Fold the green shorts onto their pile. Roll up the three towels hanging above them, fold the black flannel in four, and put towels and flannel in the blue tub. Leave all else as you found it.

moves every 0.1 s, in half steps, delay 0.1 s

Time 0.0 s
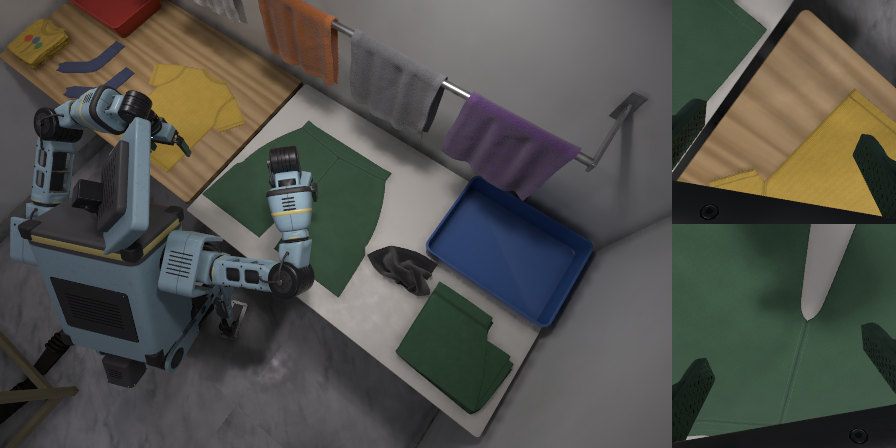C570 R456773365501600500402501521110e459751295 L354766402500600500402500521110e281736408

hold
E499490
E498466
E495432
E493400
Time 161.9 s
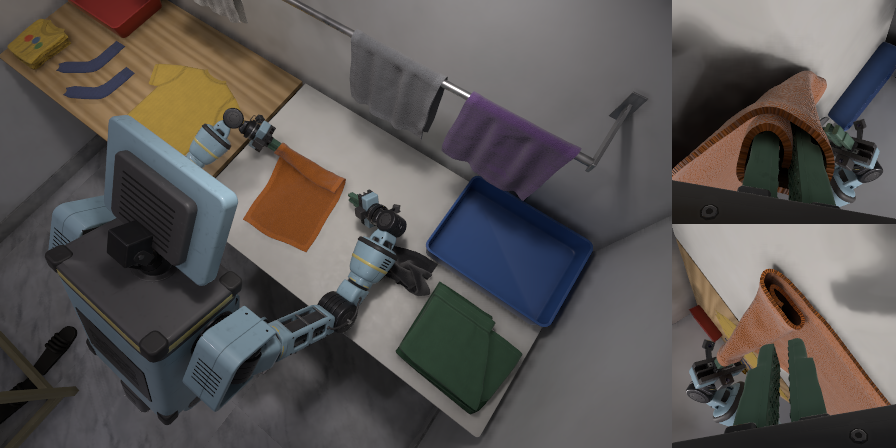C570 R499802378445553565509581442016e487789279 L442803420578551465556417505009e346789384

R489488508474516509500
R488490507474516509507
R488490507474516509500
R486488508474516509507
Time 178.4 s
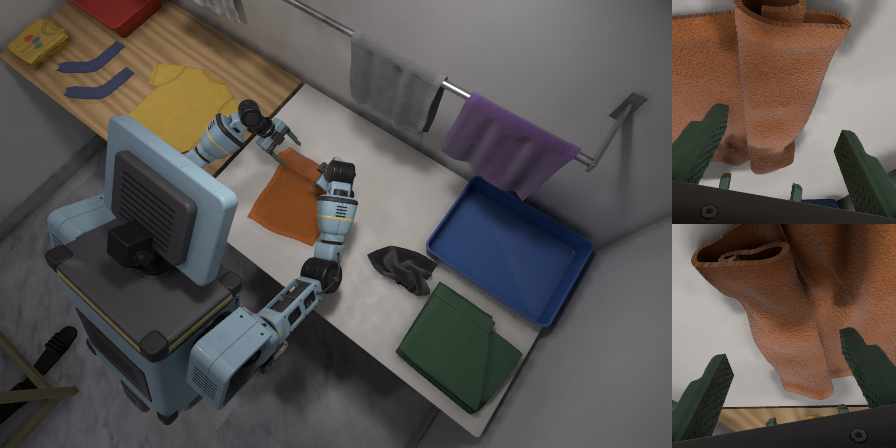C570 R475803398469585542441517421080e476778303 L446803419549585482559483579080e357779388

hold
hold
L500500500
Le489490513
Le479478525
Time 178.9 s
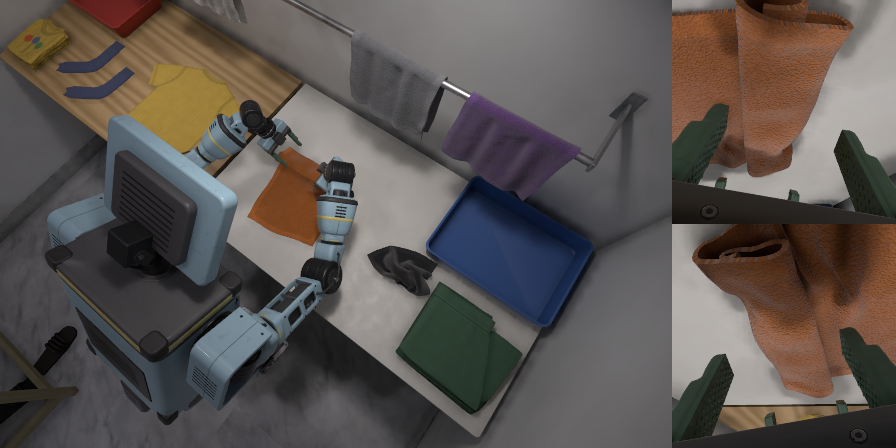C570 R475803399469585542441517421080e476778303 L446803419549585482559483579080e358779388

Le476470528
L500498500e479468525
Le479466523
Le481466521
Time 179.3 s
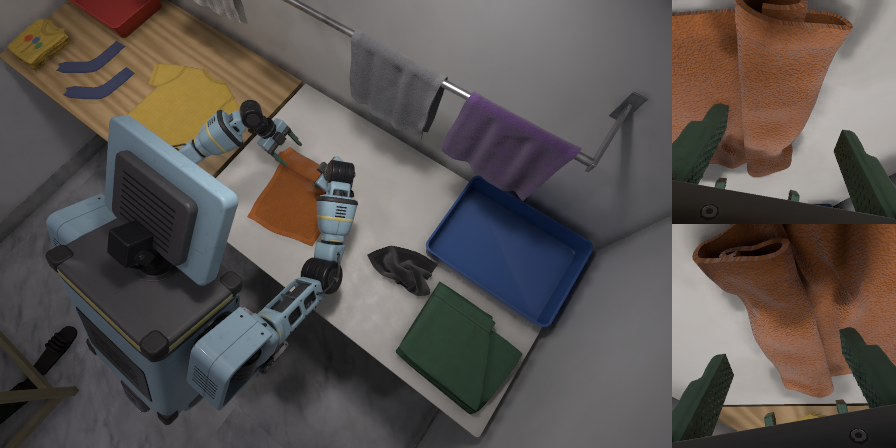C570 R475803399469585542441517421080e476778303 L446803419549585482559483579080e353773394

Le483464520
L500500500e487466519
Le489464518
Le489462515
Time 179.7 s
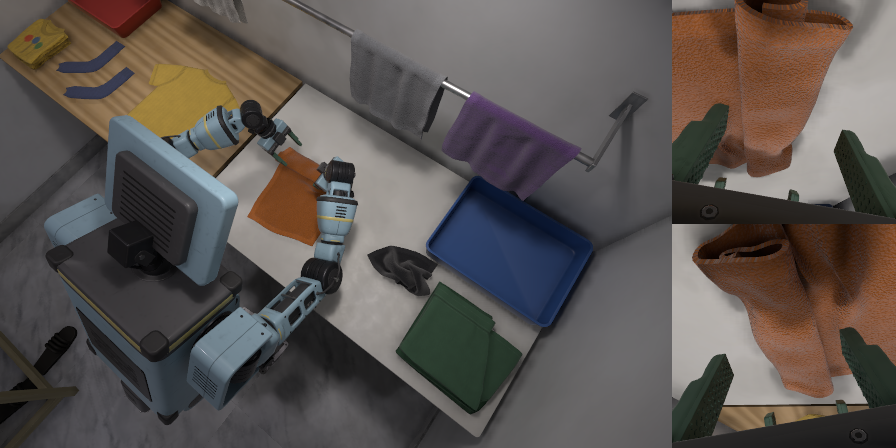C570 R475803399469585542441517421080e476778303 L446803419549585482559483579080e349766398

R500498500 Le491460514
Le495468511
hold
hold
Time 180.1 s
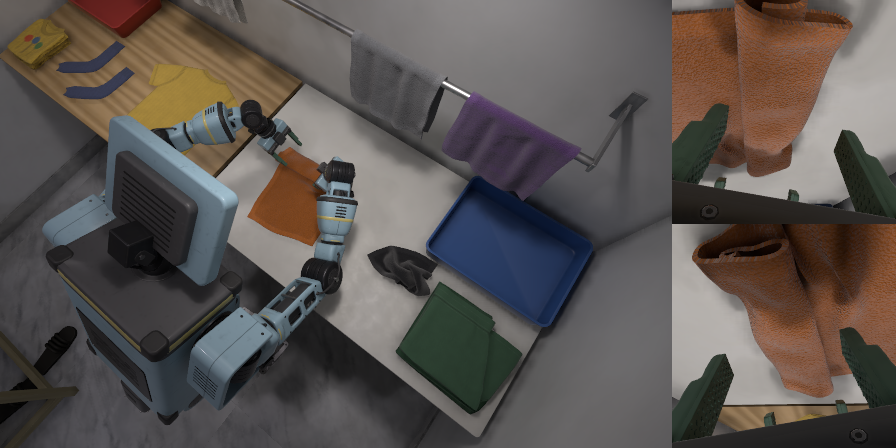C570 R475803398469585542441517421080e476778303 L446803419549585482559483579080e347757401

L500500500
hold
hold
Re509496496
Re524486492
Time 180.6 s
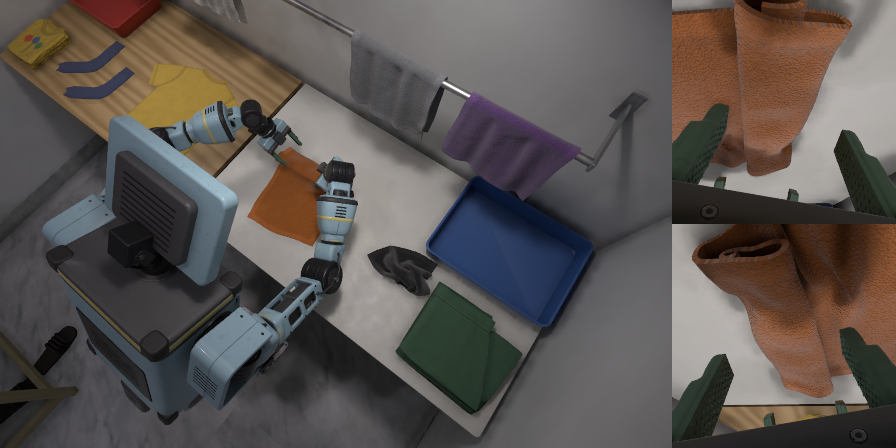C570 R475803398469585542441517421080e476778303 L446803419549585482559483579080e347757401

Re532478489
Re535474490
R498500501e533472491
Re530470490
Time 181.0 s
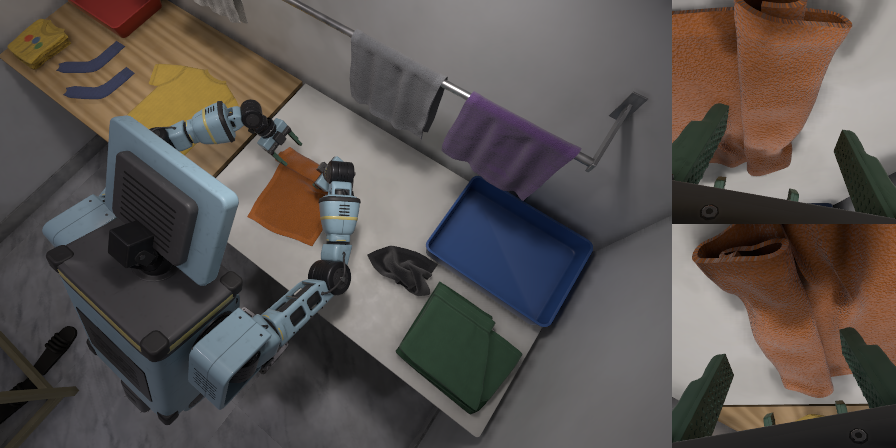C570 R475803399470586542440517422080e482774301 L446803419549585482559483579080e347757401

Re529466492
Re527466493
R500500500500498500500e525464494
Re522462496
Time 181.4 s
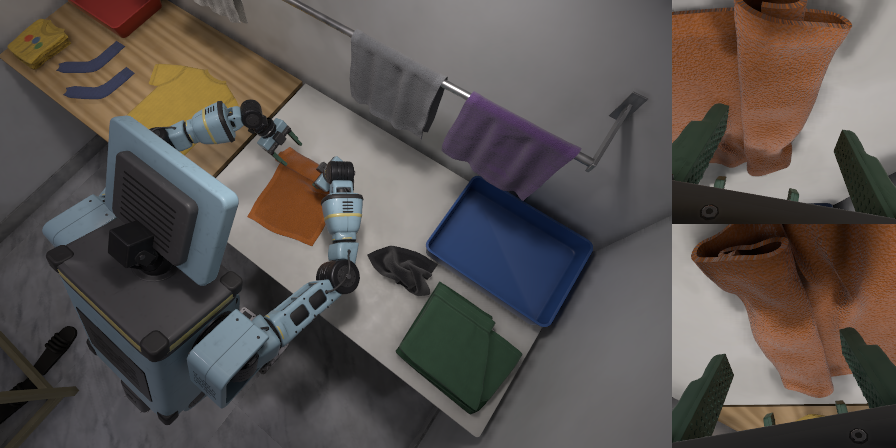C570 R475803399469585542440517422080e489767300 L446803419549585482559483579080e347757401

Re519462496
Re516464498
hold
hold
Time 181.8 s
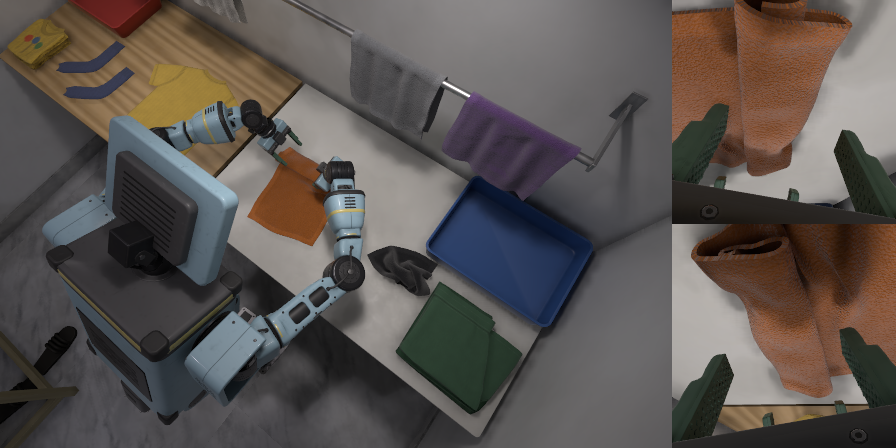C570 R475803399469585542441517421080e493759299 L446803419549585482559483579080e347757401

hold
R498518504494500505500 L497516500494500505508
R494536509487500509500 L493534500487500509515
R491542511485500511500 L494544502485500511500
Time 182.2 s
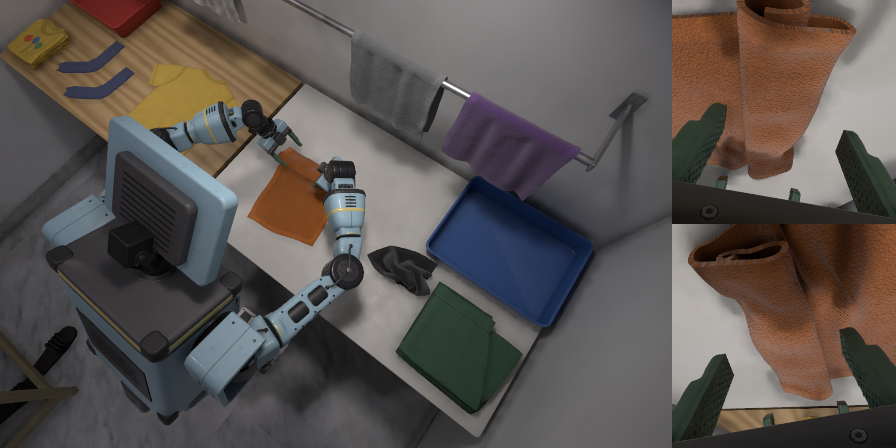C570 R474805399467586539440513421080e492759300 L446805419547586479559487579090e348758401

R494538512487500509500 L494540502485500511500
R496534505490500507500 L496532498489500508500
R498528501494500505497 L497528500494500505500
R499524498495500504500 L498526501497500502500
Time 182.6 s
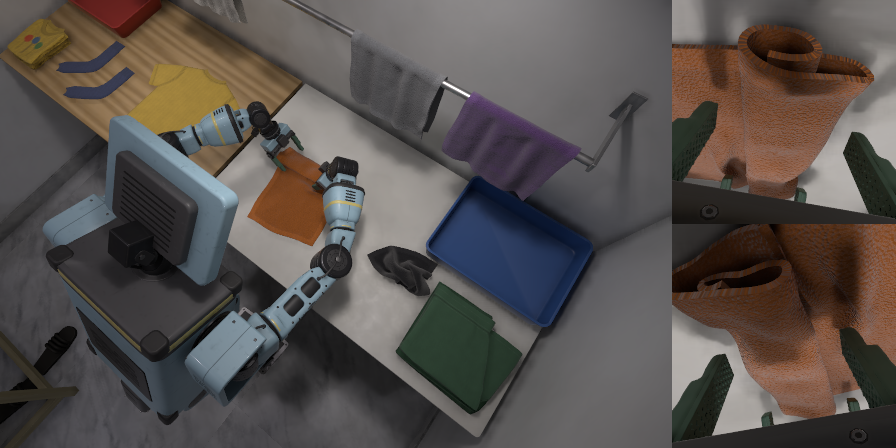C570 R473813401461587532440503420078e484761307 L445813419541587471560498580095e354760399

R499522498497500502500 L500524500497500502500
R500514500
L500506500
R500500500 L500500500
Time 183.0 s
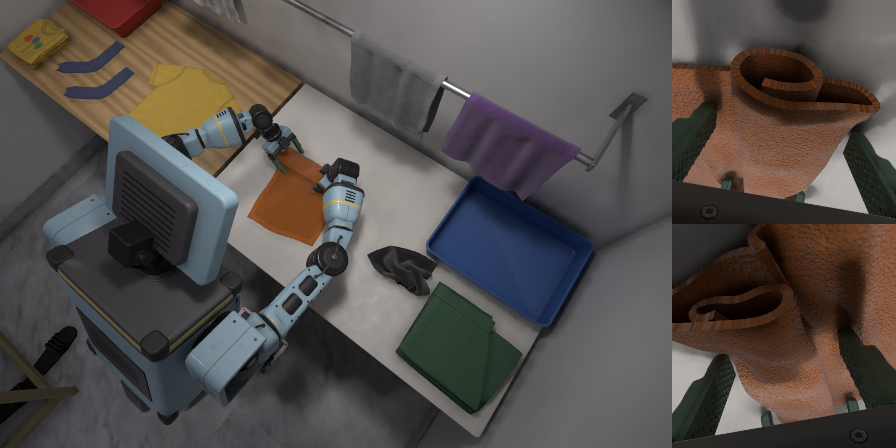C570 R473817401460586530440500420077e481762309 L445817420540587469560501580095e357762397

R500502500500500500490 L500500500500500500490
R500502500500500500490
R500500500 L500500500500500500497
hold
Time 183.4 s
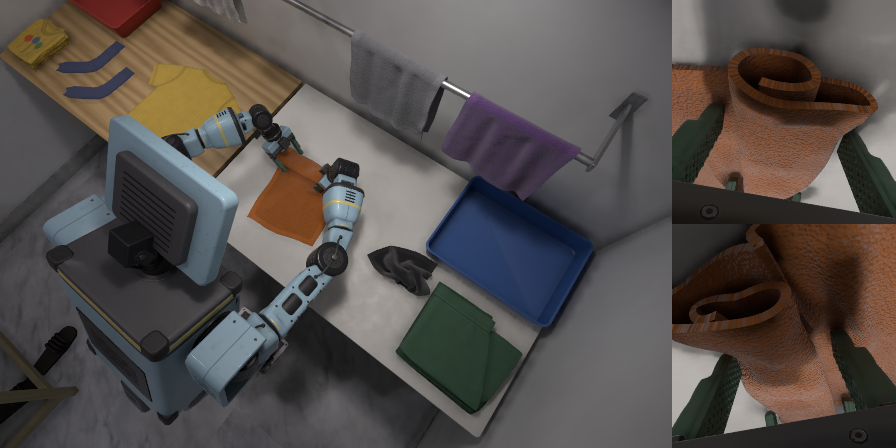C570 R473817401460586530440500420067e481762309 L445817420540587470560501580083e357762397

hold
R500500500498500501490 L500500500500500500490
R500500500498500501490
hold
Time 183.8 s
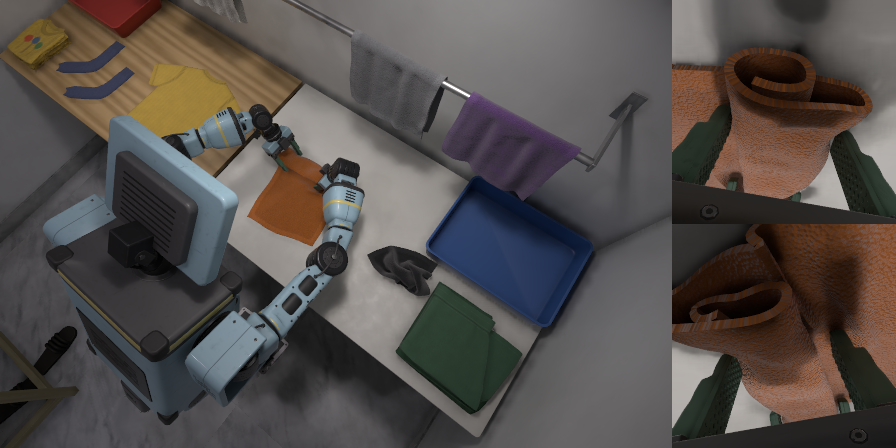C570 R473817401460586530440500420059e481762309 L445817419540587470560501580073e357762397

R500500500500500500504
hold
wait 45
R500502500500500500490 L500500500500500500490
hold
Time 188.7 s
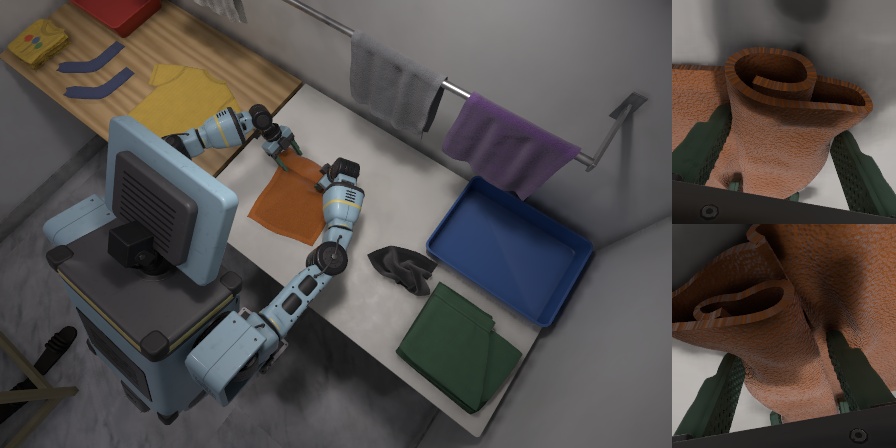C570 R473817401460586530440500420061e481762309 L445817419540587470560501580073e357762397

L500500500500498500492
hold
hold
hold
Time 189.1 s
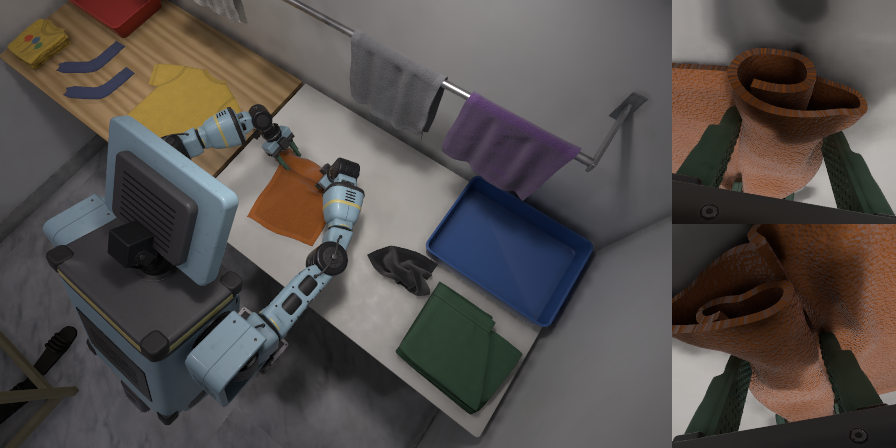C570 R473817401460586530440500420052e481762309 L445817419540587470559501581060e356762397

R500500500500500500490 L500500500500502500490
R500500500500500500490
R500500500499500498496
R500500500499500498503
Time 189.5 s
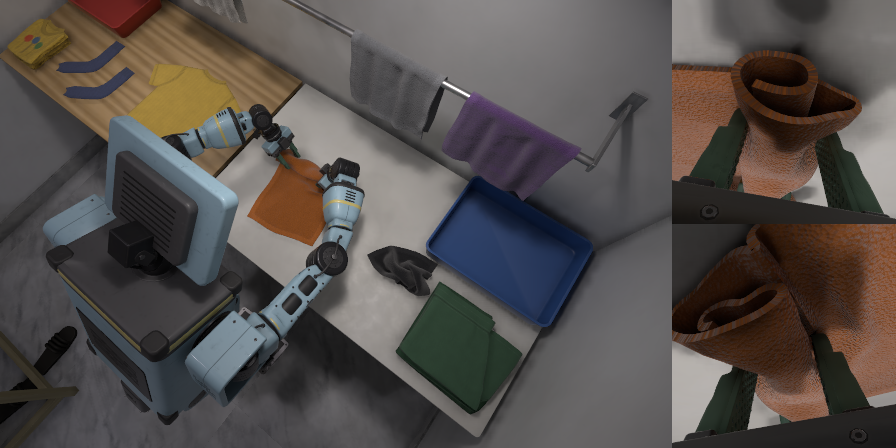C570 R473817401460586530440500420043e481762309 L445817419540587470560501580050e356762397

R500500500500500500490 L500500500500500500490
R500502500500500500490
hold
hold
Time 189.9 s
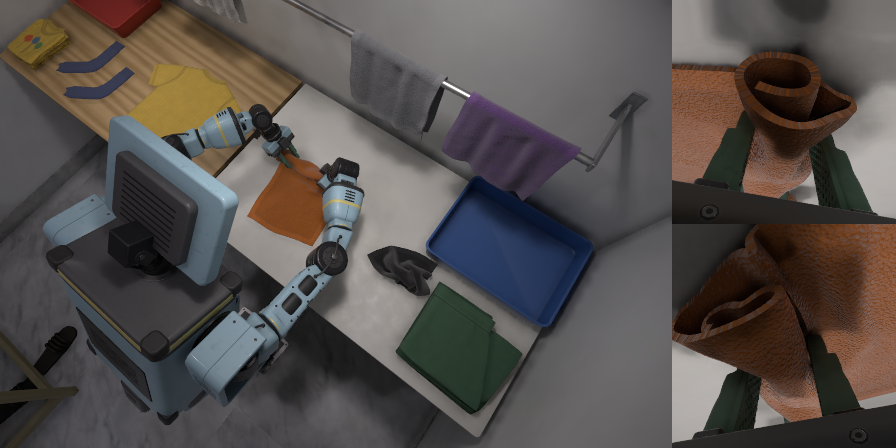C570 R473817401460587530440500420035e481762309 L445817419540587470560501580040e356762397

R500500500
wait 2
R500498500502500499497 L501498502502500499495
R500494500503500498492 L501494502503500498490
R500494500503500498500 L500492500505500496500
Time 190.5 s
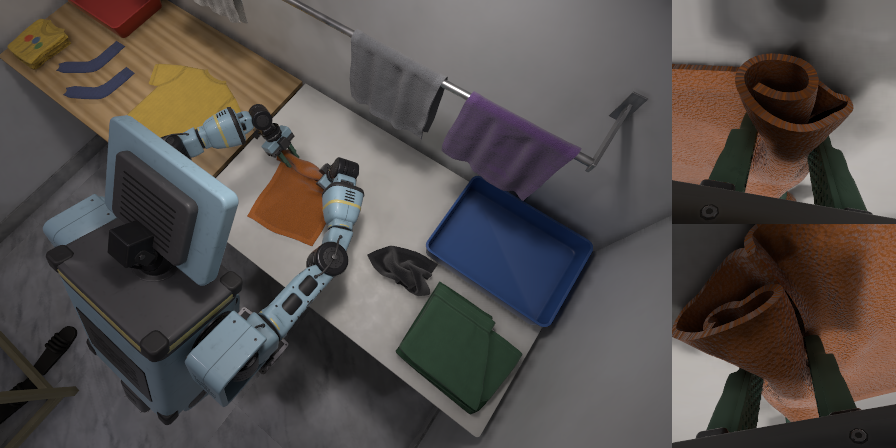C570 R473816401461587531440501420027e482762309 L445816420540587471560499580030e356762397

R500492500505500496500 L499490498505500496503
R498484497513500491500e535500470 L498484497511500492500e464494512
R497474492519500486500e551500451 L498474494519500486500
R495470489524500485500e551500448 L493470490524500482500
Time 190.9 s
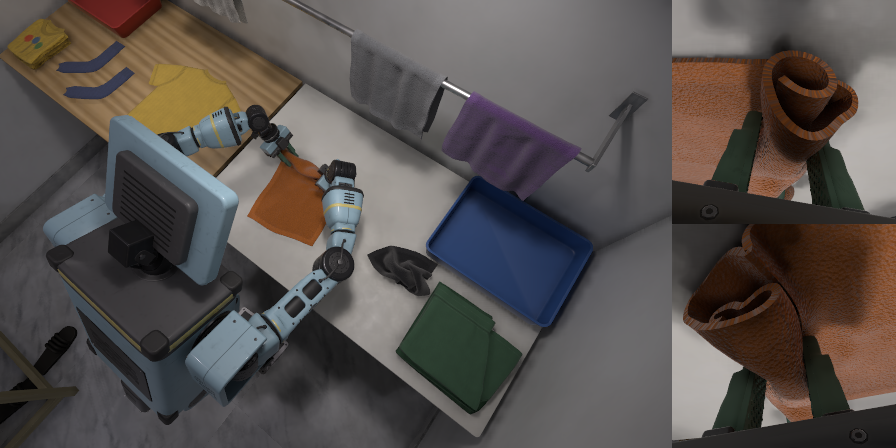C570 R473814401466587536440510420027e485762305 L445814419545586476560491580033e352762399

R495470489525500484503 L493470488524500482500
R495470489524500482500 L495470489524500482500
R495468489524500482500 L496470491524500482500
R495468489523500483497 L496470491523500483500
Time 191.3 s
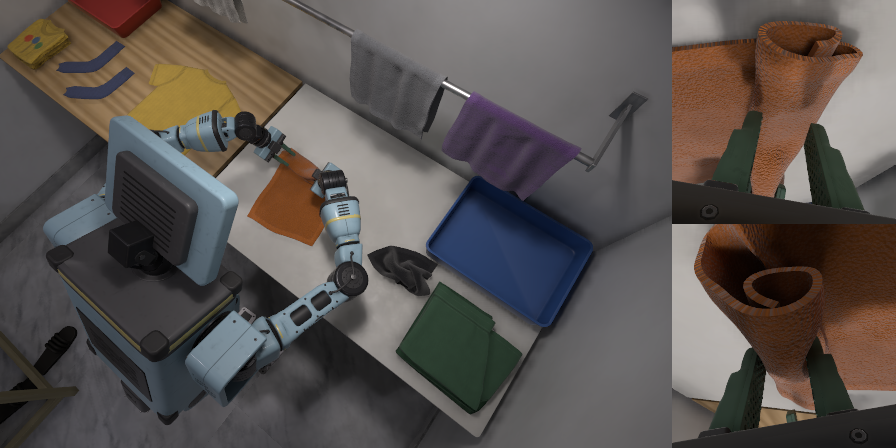C570 R472806398478582554443534425030e497762293 L443806416557582494556466575033e336761402

R495470489523500483500 L495468489523500483500
R493470490525500484500 L495468489524500482500
R493468490525500484500 L493470490524500482500
R495468489523500483500 L495468489523500483500
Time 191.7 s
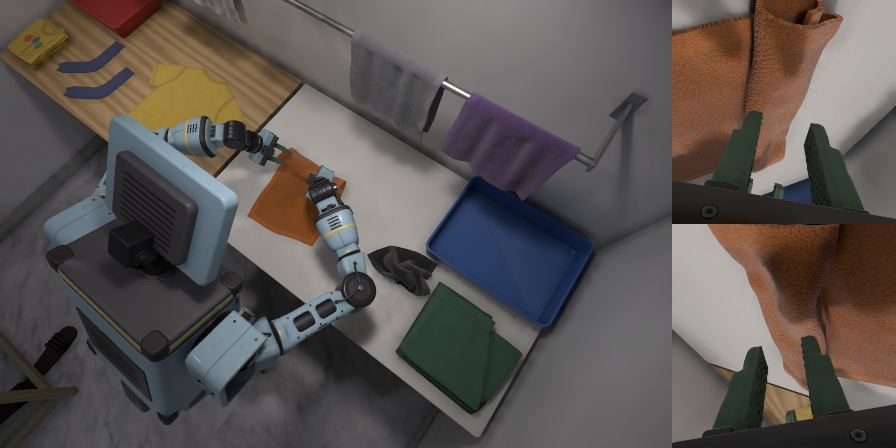C570 R470800395488573568449554433027e501762286 L442800414568573508550447568033e328761402

R495470489523500483500 L495468489524500482500
R493480488526500481503 L493480488526500481500
R493490488527500480500 L492492486527500480500
R492494486527500480500 L494494485527502480500
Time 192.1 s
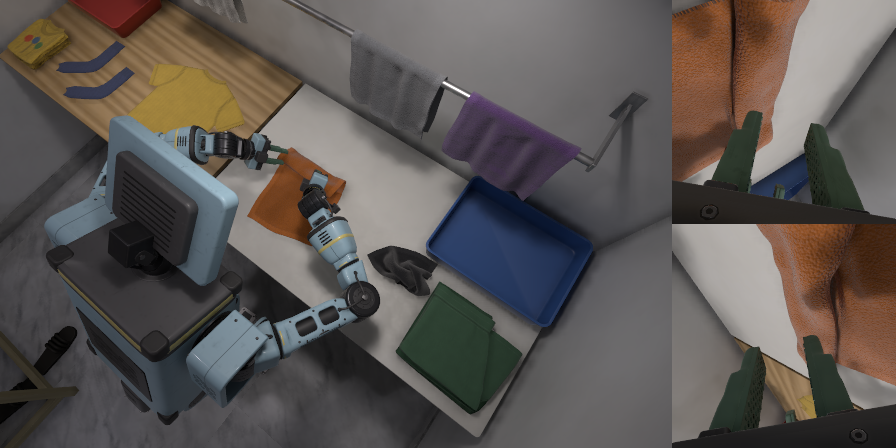C570 R469795393497562578457570443030e503764282 L440795412576562519543431558033e322762401

R492494486529500479500 L492494486527500480500
R494494485530500480500 L492494486529500479500
R492494486530500480500 L491494484529500479500
R494492485529502479500e489540471 L491494484529500479500
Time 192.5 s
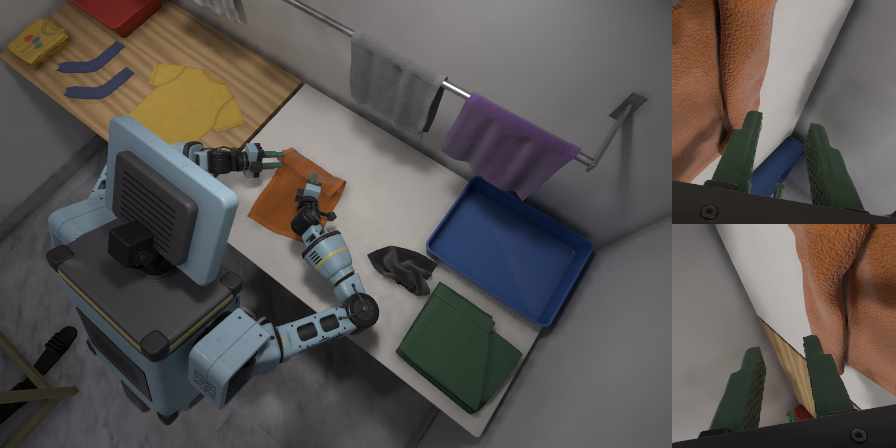C570 R467794390504544589469586459030e502772275 L439794408584545530531414541033e316769397

R494492485526502481500 L492494486526500481500
R496496491516500488500 L496496491516500488500
hold
R501500502502500499500
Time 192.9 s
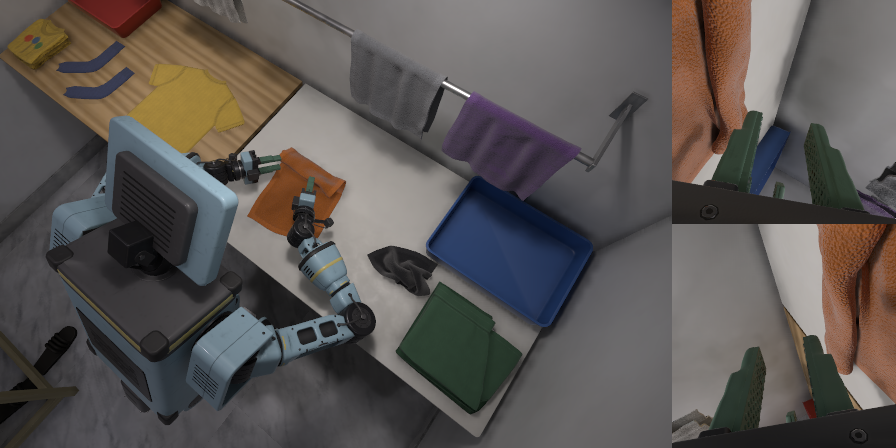C570 R466793387509530595479594472030e500779269 L437793406589530535521406528033e311778391

hold
hold
R508508514489500508497 L509508516489500508497e514474519
R517516530476500518494 L520516530477500517494e530452535
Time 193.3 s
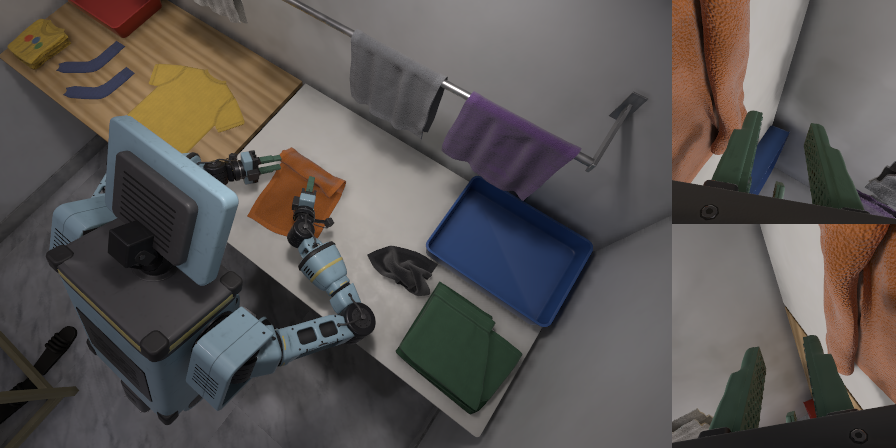C570 R466793388509531595479594472030e500779269 L438793406588531535521407529033e311778391

R520516537471500521500 L524516537473500520500e539446536
R519518536470500520500 L522518533471500521497
R516516533470498520500 L521516532471500521500
R518516531471498521495 L521516532471500521496
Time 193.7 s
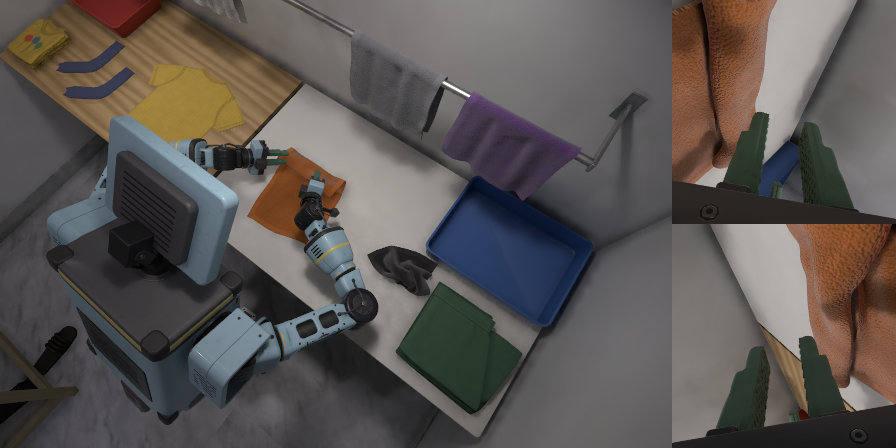C570 R470797395503550586465581454024e502770278 L443797414582550527534419547024e319768398

R519516533473500520500 L521516532471500521500
R519518533471500521500 L522516531471500521497
R518516531471500521500 L521516529471500521500
R518514531470500520495 L520514530471500521497
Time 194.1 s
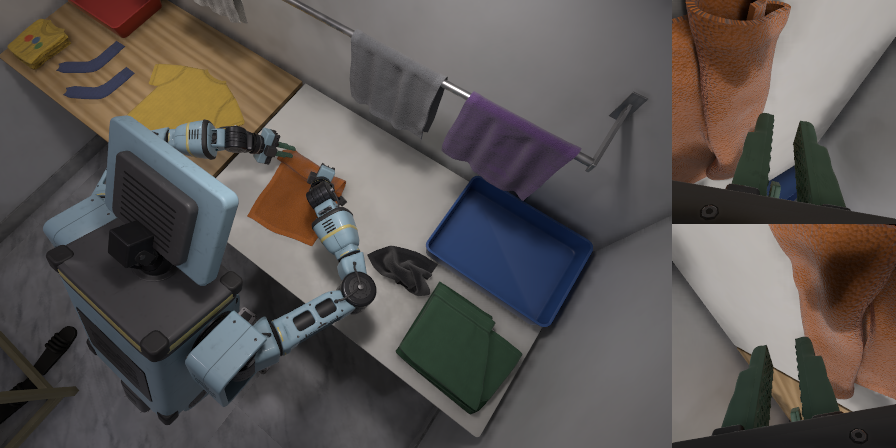C570 R475800403493567574454564439019e501761287 L447800421573567515546436562017e329759402

R518514531470500520500 L520514530471500521500
R515516531473500520500 L521516529473500520500
R513526525477500519500 L519526523476500518500
R513534521481500514500 L515536521481500514500
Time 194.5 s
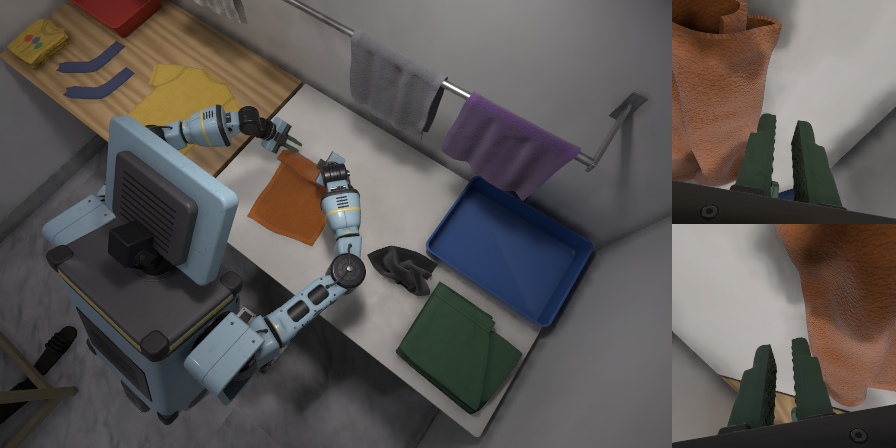C570 R479804409482579559446542428014e494757299 L452804427562579499555458573014e343756402

R514542519484500512500 L513540521484500512500
R513542518484500512500 L510542517484498512500
R509548509489500508500 L507548510489498508500
R504548502495500504500 L502550503495500504500
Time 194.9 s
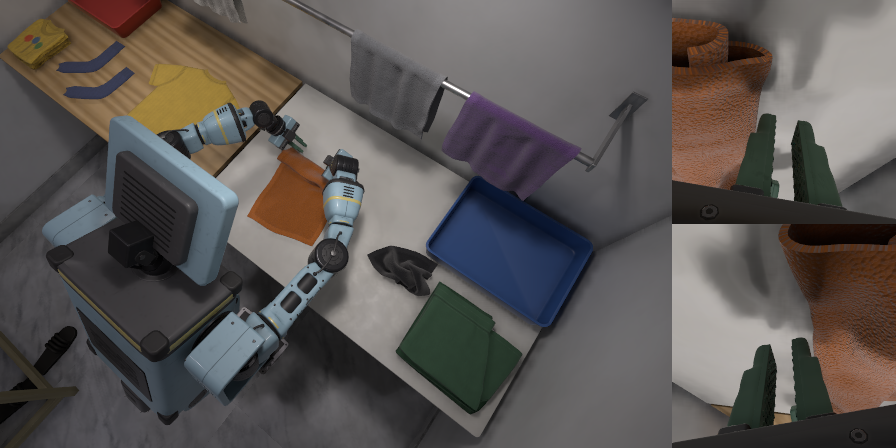C570 R481812413474583549443527423014e482758310 L455812431554583489558473577014e357758398

R504534499497502500500 L498532501498500501500
L500510500
hold
hold
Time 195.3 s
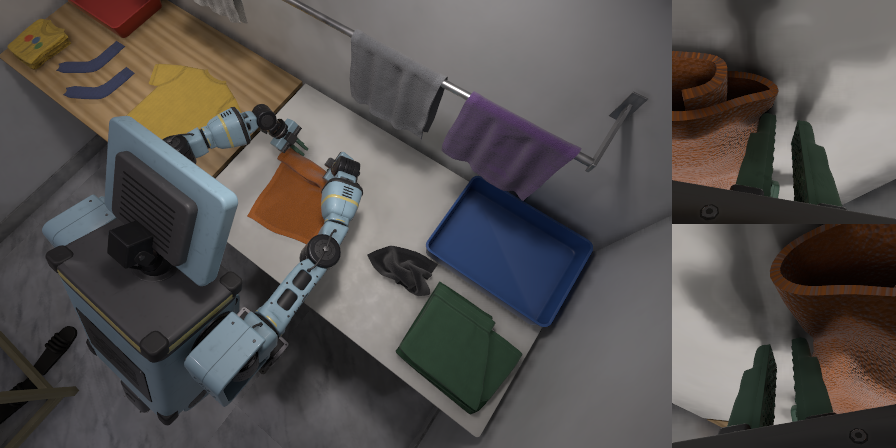C570 R482817413473584548442526423014e476759314 L455817431554583488558474577014e362761396

R496504495498500501500 L496504495498500501500
R492504489 L492502489
R488502484497500502500 L488502484498500504500
R487502482 L487500482e480494510
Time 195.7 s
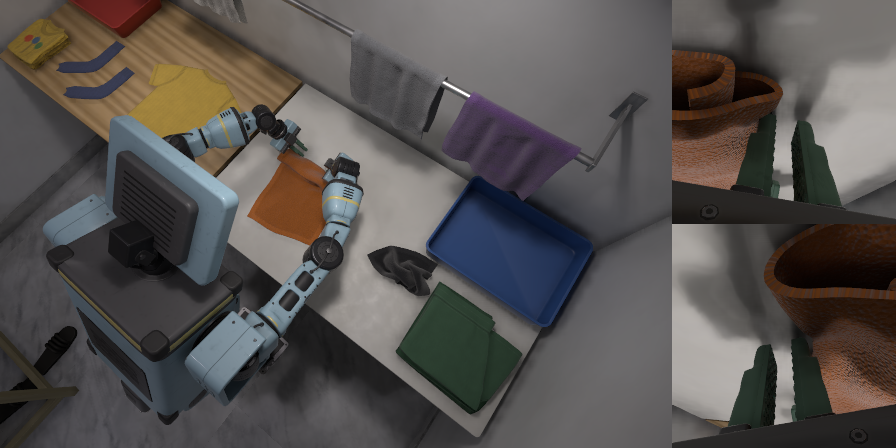C570 R481817412473584548442525423013e478760312 L454817430553584487558475578014e360761397

R488500484497500502500e523498483 L488500484497500502500
R490500483e522498486 L488498487
R491496484497500502500 L489496485497500502500
R489492485497500502500 L491492487497500502500
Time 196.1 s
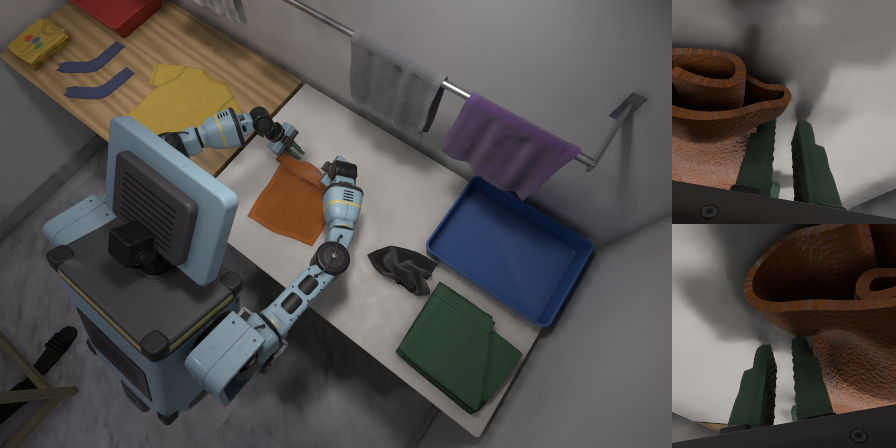C570 R478817408472584546442523422014e483760308 L451817426552584486558478578014e356760398

R491490487497500502500 L491490487497500502500
R492490489 L492488489
R493490488497500502500 L492490489497500502500
R492490486 L491490487
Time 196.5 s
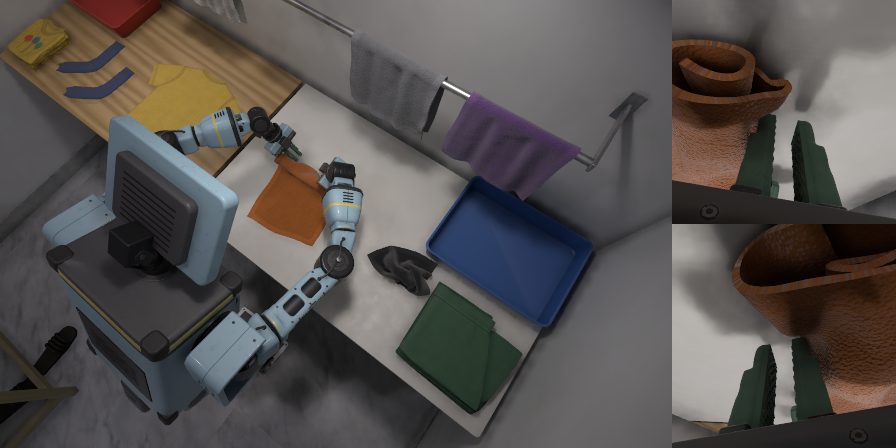C570 R476815406470585544441520422014e486760306 L449815423550585484559480579014e353759399

R491490487497500502500 L491490487497500502500
R491490487 L491490487497500502500
R489494485497500502500 L491494484497500502500
R488498484495500504500 L489498485497500502500
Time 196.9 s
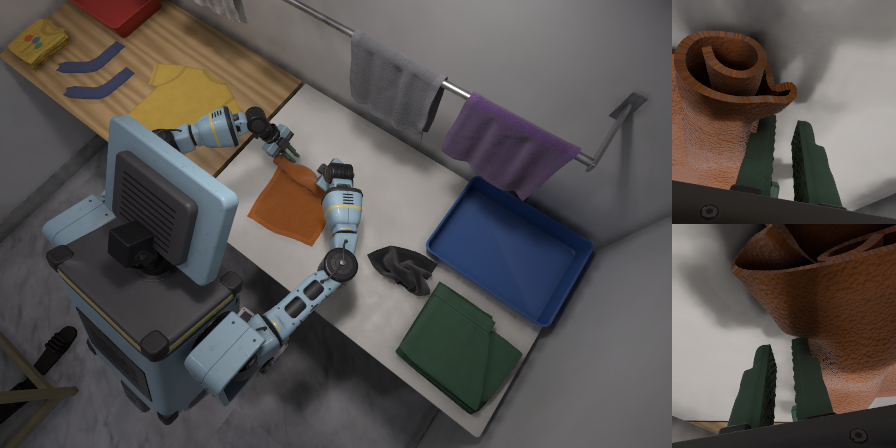C570 R474813403469585542441517421014e489760303 L447813420548586482559483579014e349758400

R488500484495500504500 L488500484495500504500
R488500484497500502500 L487498482
R487500482497500502500 L487498482496500501500
R487498482495500504500 L488500484494500502500
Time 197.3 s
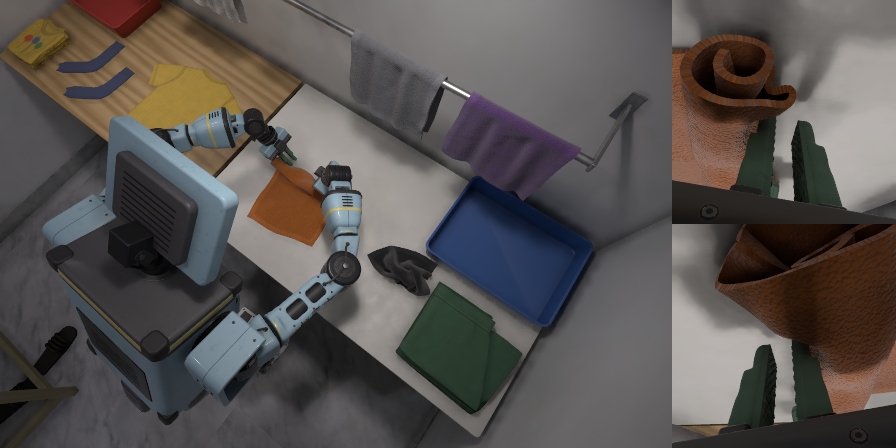C570 R471813399467586540440514421014e491760301 L444813416547586479559487580014e346759401

R488498484495500504500 L488500484495500504500
R488500484497498502500 L488500484497500502500
R487500482497498502500 L487500482497500502500
R488498484497500502500 L488498484497500502500
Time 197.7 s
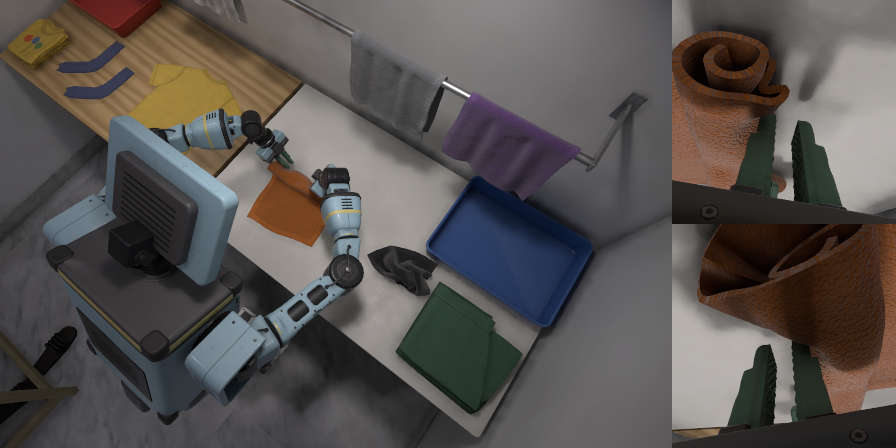C570 R468813395465586537440510420014e493760299 L442813413545586477559490580014e343759401

R493498490 L493498490497500502500
R498500497498500501500
hold
hold
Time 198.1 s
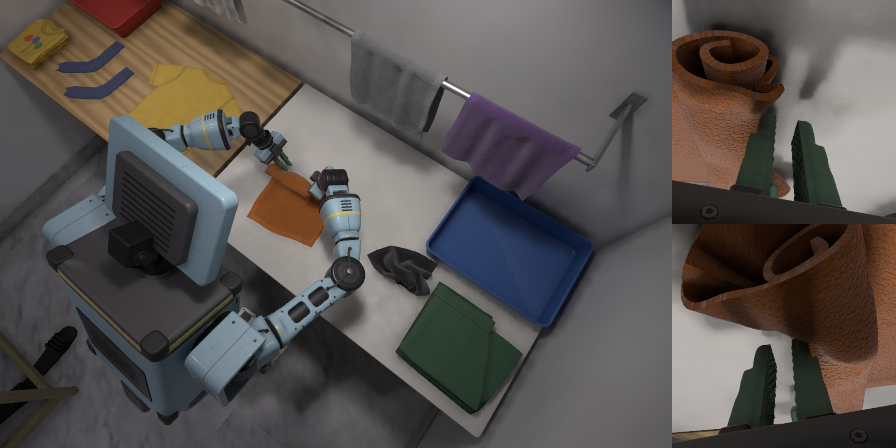C570 R467813394465586536440509420014e493761298 L441812412544586476559492580014e343759402

R500500500
hold
R499500496 L499500496e497492502
R496498488498500501500 L495498489498500501500
R493496483e512494489 L491496484
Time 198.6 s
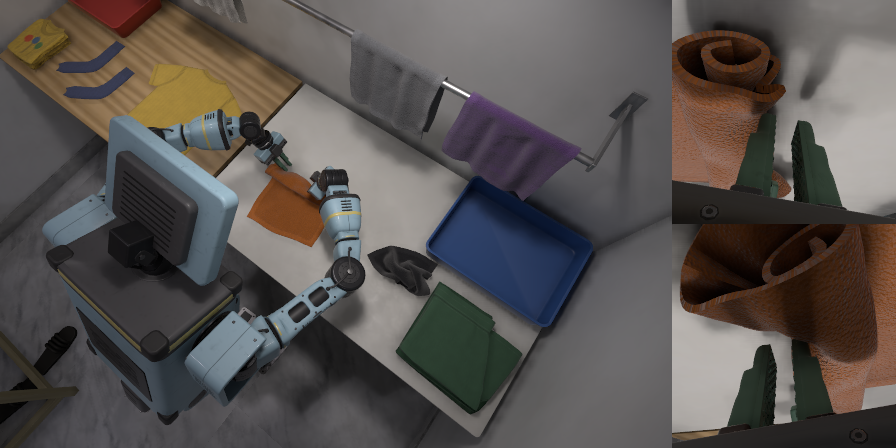C570 R467813393464586536440508420014e493761298 L440812411544586476559492580014e343758402

R491494481497500502500e512492489 L491494481498500501500
R494494482 L491494481497500502500
R494494482497500502500 L493496483
R491496481 L493496483497500502500
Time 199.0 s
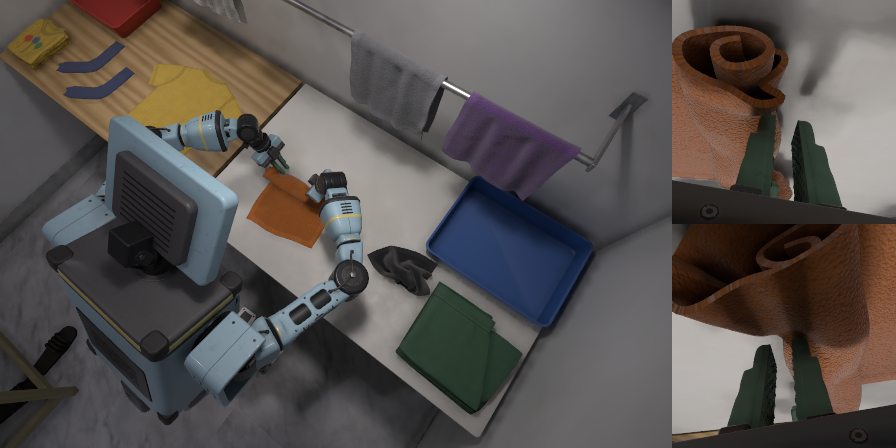C570 R465811390463586534440506420014e496760295 L439811407543586474559495580014e340757402

R490498483497500502500 L490498483
R488500484 L488498484498500501500
R488500484498500501500 L487500485497502502500
R487498482498500501500 L487500482
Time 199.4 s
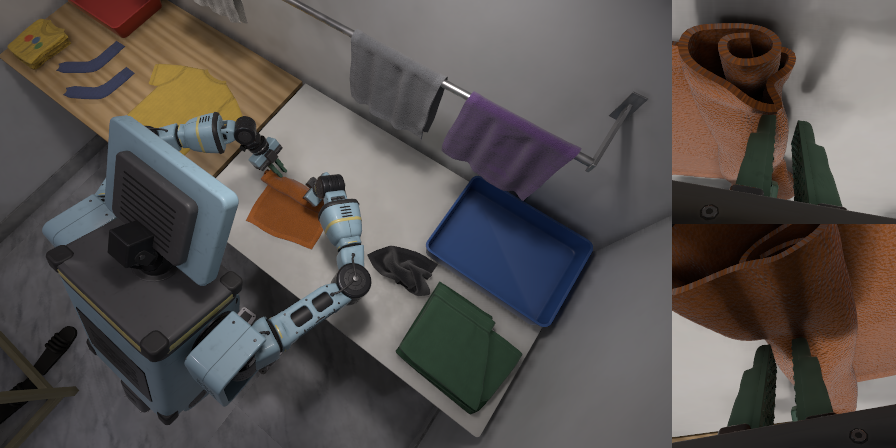C570 R463811386462586533440504420014e497760293 L436811404542587473559496580014e338757403

R487498482497500502500 L489498481498500501500
R488500484 L488498484498500501500
R488500484497500502500 L488500484497500502500
R488500484 L487500482
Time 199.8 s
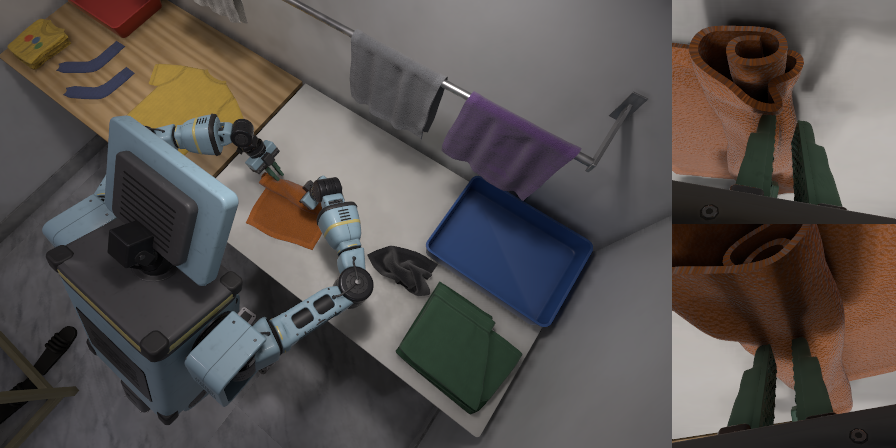C570 R460811382461587531440502420014e499760290 L433811400541587471560499580014e335757403

R487498482497500502500 L487500482497500502500
R489500485 L491500487
R495500494
hold
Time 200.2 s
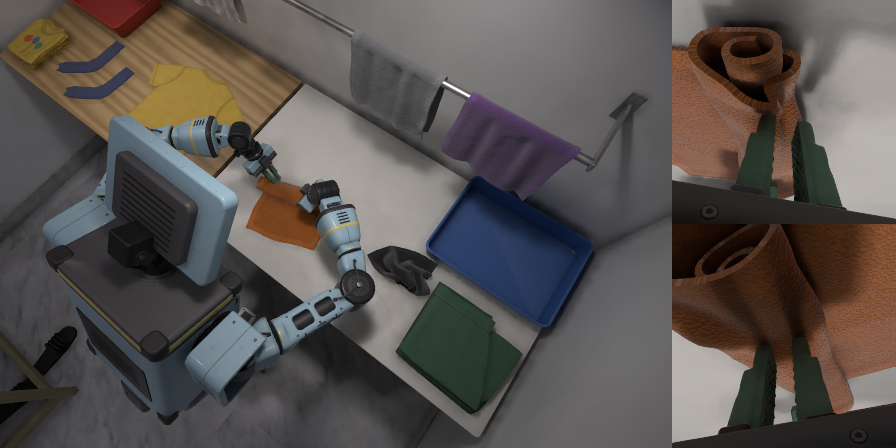C570 R458811379460587530440500420014e500761289 L431811397540587470560501580014e333758403

hold
hold
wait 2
R501488502 L501486502
R504474505 L502474503
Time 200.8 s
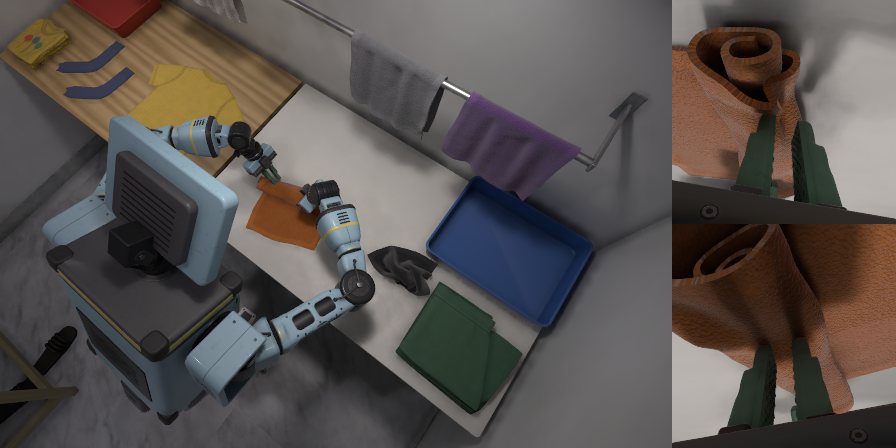C570 R458811379460587530440500420014e500761289 L431810397540587470560501580014e333758403

R504468505e504478505 L504468505
R508472507 L503472508
R522482516502500499500 L503480518502500499500
R536494526503500498500 L500494524503500498500
